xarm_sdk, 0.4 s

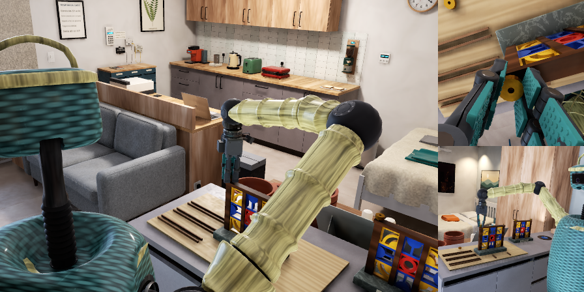R 756 -204 256, -1 1 -100, -93 -36 1, 21. Base. Camera -429 -320 821, 93 12 -36, 15 -99 4
arm.set_servo_cartesian([755.8, -204.0, 256.4, 179.6, 0.5, -68.7])
arm.set_gripper_position(158)
base.move(0.0, 0.0, 0.0)

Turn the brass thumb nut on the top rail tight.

arm.set_servo_cartesian([756.0, -204.5, 257.1, 179.2, 0.1, -91.1])
arm.set_gripper_position(0)
